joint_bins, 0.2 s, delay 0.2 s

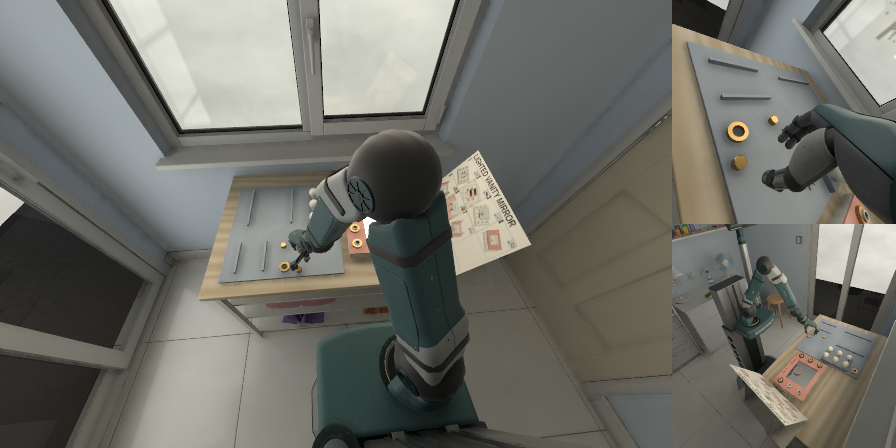R joints -32 23 135 -14 -1, 434 249 842, 0 -1 -100, 84 54 0, 46, tips 15 16 124, 21 77 125, 4 78 125. Torso joints 583. Base. Head -5 52. Camera 15 166 1528, 61 -6 -79, -9 -100 0

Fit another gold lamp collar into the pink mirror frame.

124 131 124 129 128 124 128 128 128 128 128 128 128 128 128 128 128 128 128 128 128
